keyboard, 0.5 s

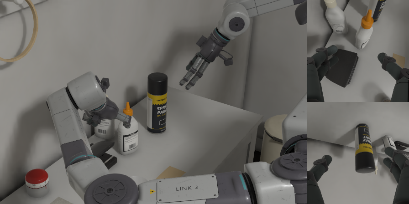R 123 716 1459, -55 83 8, -14 1 -99, 102, tips 0 -60 145, 12 59 147, -12 59 147. L -107 761 1238, 18 76 62, 96 -1 -27, 78, tips 0 48 145, 12 -47 147, -12 -47 147. Camera 919, 1 49 87, 100 -2 0

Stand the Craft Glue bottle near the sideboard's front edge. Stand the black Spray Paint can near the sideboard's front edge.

R> a29 f15 s8 i1 q4 j6 L> a3 f17 w18 i8 e16 l4
